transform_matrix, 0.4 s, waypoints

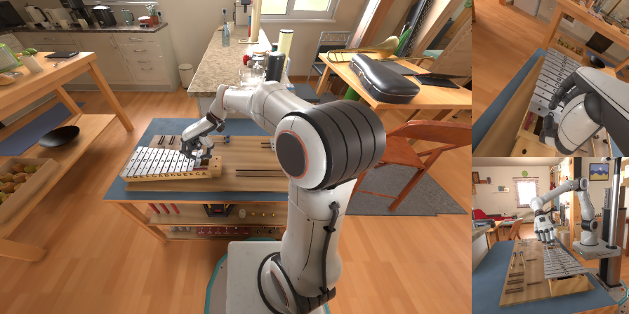R 477 321 828, -17 0 -98, 4 100 0, 6, tips 25 47 155, 25 84 157, 9 64 89, -14 61 80, -31 59 72. Base. Head 0 48. Camera 20 158 1348, 67 0 -74, 0 -100 0
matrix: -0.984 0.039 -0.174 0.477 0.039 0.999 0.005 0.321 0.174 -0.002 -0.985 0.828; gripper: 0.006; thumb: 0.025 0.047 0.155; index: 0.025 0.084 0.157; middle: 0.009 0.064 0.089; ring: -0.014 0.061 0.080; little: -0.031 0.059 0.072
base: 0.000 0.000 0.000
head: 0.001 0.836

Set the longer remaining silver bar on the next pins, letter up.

matrix: -0.985 0.043 -0.168 0.478 0.041 0.999 0.018 0.323 0.169 0.011 -0.986 0.827; gripper: 0.000; thumb: 0.026 0.059 0.150; index: 0.027 0.074 0.151; ring: -0.015 0.061 0.080; little: -0.030 0.059 0.073
head: 0.003 0.837
